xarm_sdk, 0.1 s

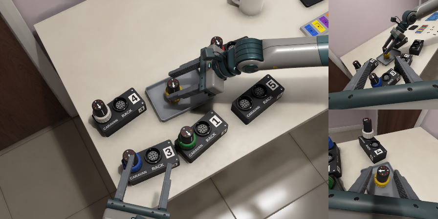R 587 -505 84, 72 22 -65, 29 -96 0, 64. L 534 -222 230, 19 -91 -37, -98 -16 -11, 76. Camera 361 -11 1095, 20 -37 -91, -93 -36 -6
right.set_servo_cartesian([587.5, -505.2, 83.8, 179.9, -49.3, 17.2])
right.set_gripper_position(426)
left.set_servo_cartesian([533.7, -222.2, 229.8, -162.7, -67.2, -96.6])
left.set_gripper_position(502)

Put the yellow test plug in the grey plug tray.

right.set_servo_cartesian([578.2, -508.7, 93.2, 179.9, -49.3, 17.2])
left.set_servo_cartesian([533.8, -222.1, 229.6, -162.8, -67.2, -96.6])
